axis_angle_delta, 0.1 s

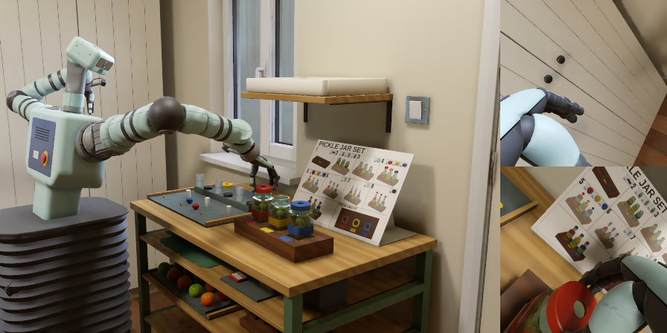R 476 -469 156, -1 0 -100, 98 -18 -1, 51, tips 13 8 104, 21 71 105, 5 72 105. L 305 467 346, 0 -1 -100, -41 -91 1, 81, tips 13 10 103, 18 -89 104, 3 -90 105. Base. Camera -529 -1642 525, 62 76 -19, 78 -63 -1

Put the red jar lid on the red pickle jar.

right position: 0.0 0.0 -0.3; gripper: 3.6; thumb: 0.1 2.3 -0.4; index: -0.1 -1.1 -0.1; middle: 0.0 -1.1 -0.2
left position: 0.0 0.0 0.0
base: 0.0 0.0 0.0
